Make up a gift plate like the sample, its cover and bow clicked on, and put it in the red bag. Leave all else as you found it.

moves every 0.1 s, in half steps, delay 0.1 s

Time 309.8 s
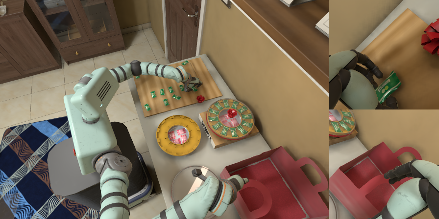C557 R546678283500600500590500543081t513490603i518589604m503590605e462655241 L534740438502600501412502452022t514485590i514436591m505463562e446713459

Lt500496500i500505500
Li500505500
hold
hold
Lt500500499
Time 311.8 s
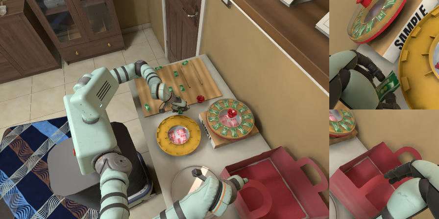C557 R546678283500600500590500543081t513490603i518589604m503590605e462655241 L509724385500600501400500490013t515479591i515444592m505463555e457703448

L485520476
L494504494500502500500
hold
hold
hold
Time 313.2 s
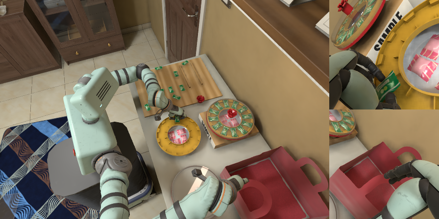C557 R546678283500600500590500543081t513490603i518589604m503590605e462655241 L507730379500600500400500496013t515479591i515444592m505463555e457707445

Lt500499500i500501500
Lt500501500i500499500
Lt500502500i500499500
Lt500503500i500498500
hold
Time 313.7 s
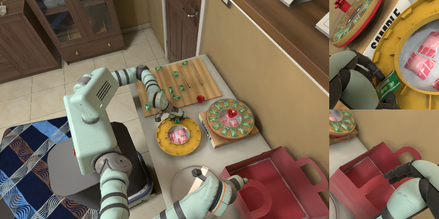C557 R546678283500600500590500543081t513490603i518589604m503590605e462655241 L507732379500600499400500496015t515480591i514443592m505463555e457708445

hold
Lt500499499i500498499m500500503
L494496504t499501499i499497499m500500505
L481484525500502500500t499503499i499495499m500500505e487502520
L463474549500504500500t499503500m500500504e471498545
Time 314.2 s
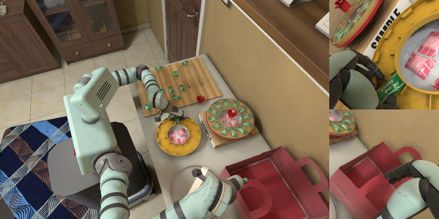C557 R546678283500600500590500543081t513490603i518589604m503590605e462655241 L506732379500600499400500496018t514482591i514440592m505463557e457708446

L448480573500506500500m500500503e450502569
L436492592500508500500e426514584
L431498600500510500500e406518587
L429500602502510500500e392518581
L427500602502508500500e380518573
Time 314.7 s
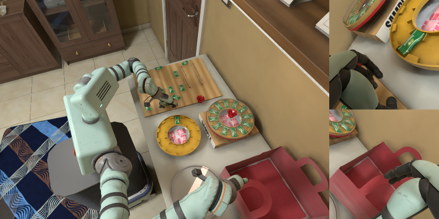C557 R546678283500600500590500543081t513490603i518589604m503590605e462655240 L493728400501600499400501502022t513485591i513436591m505463562e440710465

L427500600500508502500e368514564
L429500602500510502500e357510552
L429500604500510500500e349504536
L427502602500508500500e346500520
L427502602502508500500e352502502
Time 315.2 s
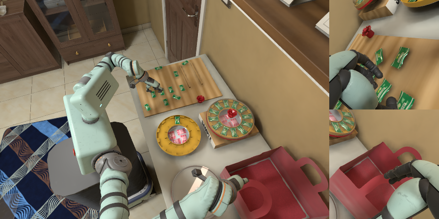C557 R546678283500600500590500543081t513490603i518589604m503590605e462655240 L473729428502600499401502511022t513485591i513436591m505463562e402714481

L429500602502510500500e370514483
L429500602502510500500e391528471
L431502598502508502500e411534468
L436504590500506502500e435532470
L446512575500506500500e453532471
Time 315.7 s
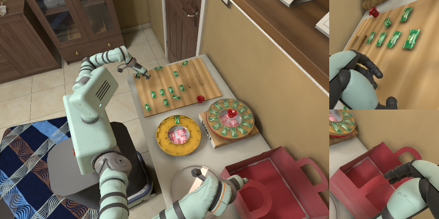C557 R546678283500600500590500543081t513490603i518589604m503590605e462655240 L456730453503600499402503520022t513485591i513436591m505463562e367720476

L458520559502506500500e467528475
L475512533e486514486
L490502510
hold
hold
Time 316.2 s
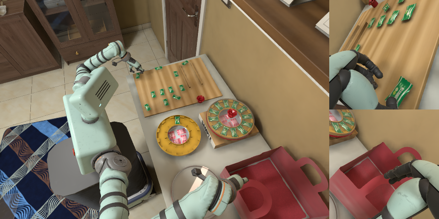C557 R546678283500600500590500543081t513490603i518589604m503590605e462655240 L445733468503600499403503524022t513485591i513436591m505463562e359726471

hold
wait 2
L500498498
hold
hold
L498496500
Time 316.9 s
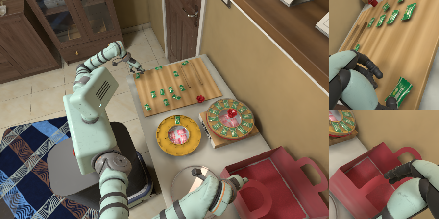C557 R546678283500600500590500543081t513490603i518589604m503590605e462655240 L445733468503600499403503524022t513485591i513436591m505463562e359726471

hold
L496506498
L494526498500500502500
L494534498
L496528498
L498518498t501495500i501505500
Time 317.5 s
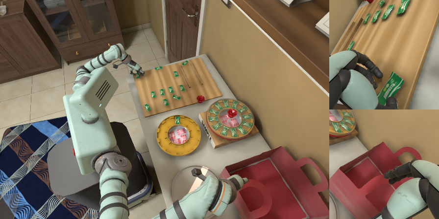C557 R546678283500600500590500543081t513490603i518589604m503590605e462655240 L445739468502600499403502524022t513485591i513436591m505463562e358729469

hold
hold
Li500505500
Lt500498500i500505500
Lt500499500i499500500
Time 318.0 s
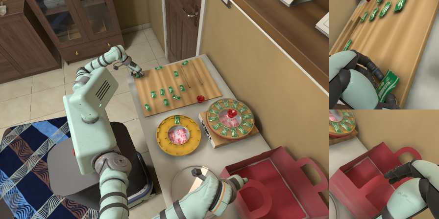C557 R546678283500600500590500543081t513490603i518589604m503590605e462655240 L445741468502600499403502524015t514480591i514442591m505463562e358731468

Lt499500499i500501499
L498498500t500498499i501502499m500500497
L500486498500502500500t500499499
L502464494500508500500t501497499i501504499e512480518
L512446482500514500500t500497499i500504499m500500497
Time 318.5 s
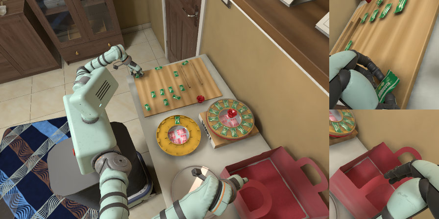C557 R546678283500600500590500543081t513490603i518589604m503590605e462655240 L445739467501600499403502525014t514480590i515443591m505463559e358730468

L527434465500520500500
L543440443500526500500i500504499m500500497
L558460420500532500500m500500497e577456538
L568478408498534498500e599474529
L571490404498534498500e613490521
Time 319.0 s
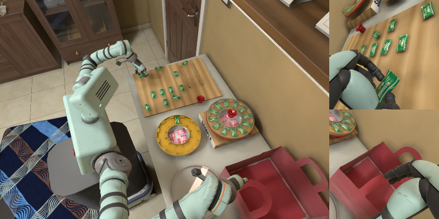C557 R546678283500600500590500543081t513490603i518589604m503590605e462655241 L456725452501600500412501548013t514479590i514443591m505463556e371716479

L571496400498536498500e626504509
L573498400498536498500e636514494
L573496400500536498500e640518480
L573496398500536498500e639518464
L573498398498534498500e633516450
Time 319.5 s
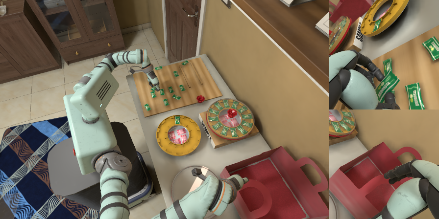C557 R546678283500600500590500543081t513490603i518589604m503590605e462655241 L477725426500600500433500574013t514479590i514443591m505463555e406715480

L571498398500534498500e626512441
L571498398500536498500e620508429
L573498400498536498500e610504419
L571498400500536498500e602498411
L571498398500536498500e593492403
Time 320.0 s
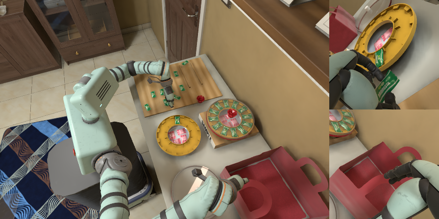C557 R546678283500600500590500543081t513490603i518589604m503590605e462655240 L498725398499600500461500592013t514479590i514443591m505463555e439717463

L571498400500534498500e585486396
L571498400500534498500e575478386
L569498402500534496500e565470380
L566496406500532496500e553460375
L556502416500528496500
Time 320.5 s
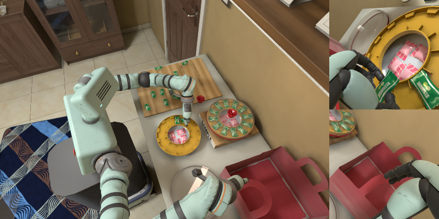C557 R546678283500600500590500543081t513490603i518589604m503590605e462655240 L518725371499600500493500600013t514479590i514443591m505463555e462710434

L546512431500524496500
L529514453500518498500
L509508478
hold
hold
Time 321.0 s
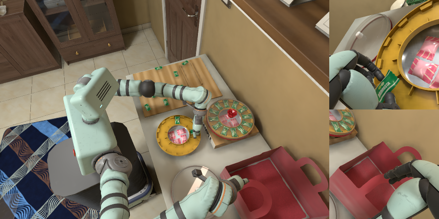C557 R546678282500600500590500543081t513490603i518589604m503590605e462654240 L528728358499600500509500600013t514479590i514443591m505463555e468700409

hold
hold
hold
L494496500
hold
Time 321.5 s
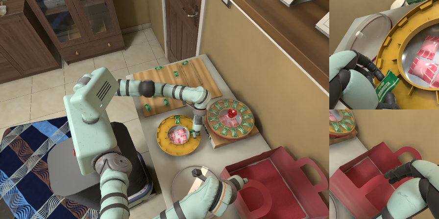C557 R546678283500600500590500543081t513490603i518589604m503590605e462655240 L528728358499600500509500600013t514479590i514443591m505463555e468700409

L494498502
hold
hold
L496506502500506498500
L496514504498510498500
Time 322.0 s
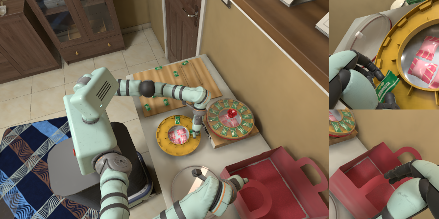C557 R546678283500600500590500543081t513490603i518589604m503590605e462655240 L528728358500600500510500600013t514479590i514443591m505463555e468701410

L496516504
L496514502t500499500
Li500501500
Lt500501500i500499500
Lt500501500
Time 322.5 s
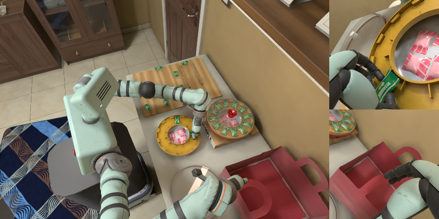C557 R546678283500600500590500543081t513490603i518589604m503590605e462655240 L528732359500600500513500599014t514479591i514443592m505463555e468703409

Lt500502500i500499500
L496498502
L496496506500498500500t500503500i500498500
L497482534500482500500t499505500i499495500m500500503
L498472566500464500500t499504500m500500505
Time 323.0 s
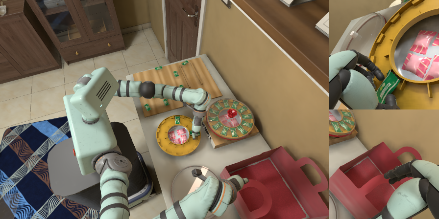C557 R546678283500600500590500543081t513490603i518589604m503590605e462655240 L528731360500600500511500599017t514482591i514440592m505463555e468703410

L496480594500452500500m500500505
L495490612498442500500m500500505
L495496618498438500500
L493498620500438500500
L487498618500438500500
